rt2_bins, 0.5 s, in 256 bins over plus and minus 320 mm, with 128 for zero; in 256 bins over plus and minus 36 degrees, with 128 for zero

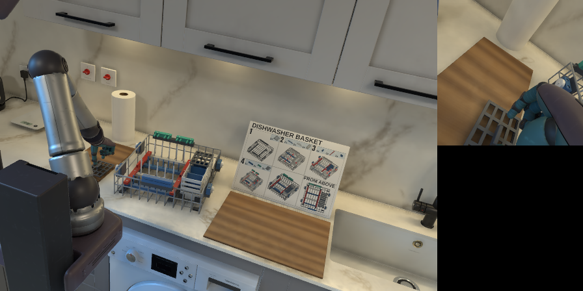R 499 240 62, 0 10 -99, 100 3 0, 25, tips 15 19 124, 15 74 125, 6 44 74, -10 40 66, -21 39 59. Base. Camera -634 -571 900, 85 23 -47, 33 -94 13

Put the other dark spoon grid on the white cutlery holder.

0 128 128 117 129 130 128 189 128 128 128 128 128 128 128 128 128 128 128 128 128 128 128 128 128 128
